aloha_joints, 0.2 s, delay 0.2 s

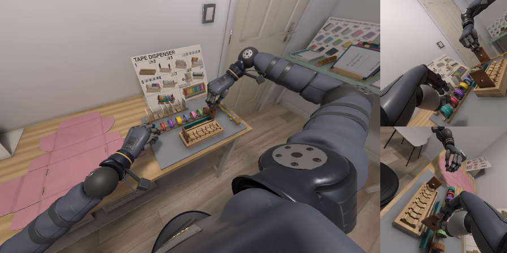R joints 53 87 -47 99 128 -78 -76, 431 -393 142, 11 8 -99, 12 99 9, 1, tips 15 39 124, 23 56 125, 6 54 125, -10 41 57, -22 41 52. L joints 45 30 -70 127 3 -38 50, 436 -105 119, 40 -59 -70, -41 57 -71, 5, tips 15 -36 125, 21 -57 125, 4 -57 126, -13 -58 122, -28 -59 109. Torso joints 606. Base. Head -34 49. Camera 114 -45 515, 55 -37 -75, -57 -83 0
[0.782, 0.528, -1.222, 2.217, 0.059, -0.661, 0.871, 0.06, 0.015, -0.036, 0.125, 0.021, -0.057, 0.125, 0.004, -0.057, 0.126, -0.013, -0.058, 0.122, -0.028, -0.059, 0.109, 0.921, 1.513, -0.825, 1.724, 2.228, -1.359, -1.320, 0.01, 0.015, 0.039, 0.124, 0.023, 0.056, 0.125, 0.006, 0.054, 0.125, -0.010, 0.041, 0.057, -0.022, 0.041, 0.052, 0.606, 0.000, 0.000, 0.000, -0.600, 0.848]

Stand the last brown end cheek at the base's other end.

[0.782, 0.527, -1.222, 2.217, 0.058, -0.663, 0.871, 0.05, 0.015, -0.037, 0.125, 0.021, -0.057, 0.125, 0.004, -0.056, 0.125, -0.012, -0.058, 0.122, -0.028, -0.059, 0.109, 0.859, 1.716, -0.882, 1.908, 2.287, -1.226, -1.394, 0.00, 0.017, 0.056, 0.118, 0.022, 0.048, 0.122, 0.006, 0.046, 0.121, -0.010, 0.041, 0.057, -0.022, 0.041, 0.051, 0.606, 0.000, 0.000, 0.000, -0.599, 0.848]
